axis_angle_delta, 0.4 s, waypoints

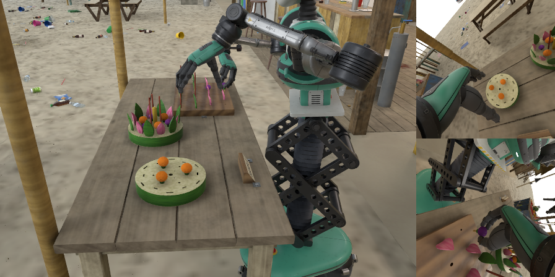R 361 -182 102, 25 22 -94, -68 73 -1, 22, tips 15 26 125, 24 63 125, 6 63 125, -10 40 63, -21 39 57. L 349 400 281, -1 0 -100, -94 -34 0, 96, tips 15 12 123, 21 -106 124, 4 -106 125, -13 -107 122, -28 -104 102. Base. Camera 139 1371 612, 17 -88 -45, -98 -19 0

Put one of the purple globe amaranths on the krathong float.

right position: 5.6 3.3 4.9; rotation: 0.00 -0.01 -1.00 12.0; gripper: 0.8; thumb: 0.0 0.3 0.0; index: 0.0 -0.2 -0.1; middle: 0.0 -0.1 0.0; ring: 0.0 0.0 0.0; little: 0.0 0.0 0.0
left position: 0.0 0.0 0.0
base: 0.0 0.0 0.0
